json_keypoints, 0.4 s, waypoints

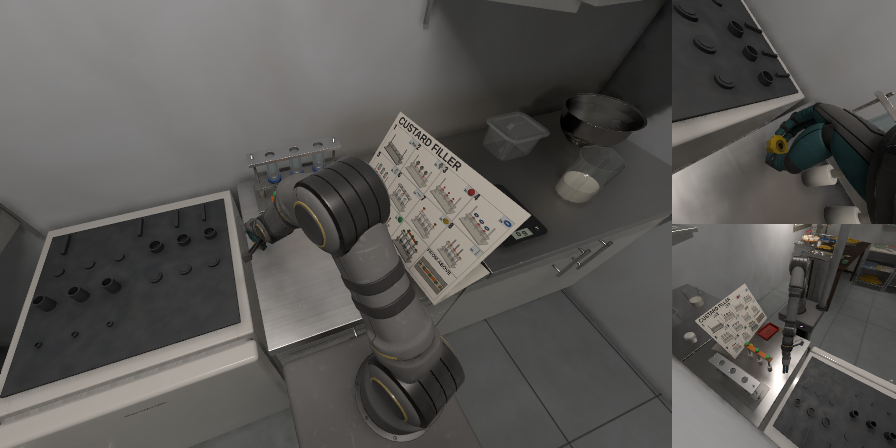R 511 182 35, 5 2 -100, 94 34 6, 25, tips 13 21 104, 20 58 105, 6 59 106. Base. Head -19 52. Camera 11 134 690, 59 -21 -78, -33 -94 0
{"arm": {"points": [504.6, 179.4, 154.5, 489.8, 174.1, 33.5, 532.0, 189.6, 36.0], "thumb": [13.1, 20.9, 104.3], "index": [19.6, 58.0, 105.1], "middle": [5.7, 59.1, 105.5]}, "base": [0.0, 0.0, 0.000], "head": [-0.338, 0.899]}

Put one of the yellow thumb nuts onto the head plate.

{"arm": {"points": [594.7, 159.7, 268.3, 587.3, 158.3, 147.5, 617.1, 166.7, 149.6], "thumb": [13.9, 29.6, 102.5], "index": [19.0, 54.3, 104.4], "middle": [5.6, 54.8, 103.9]}, "base": [0.1, 0.0, 0.000]}
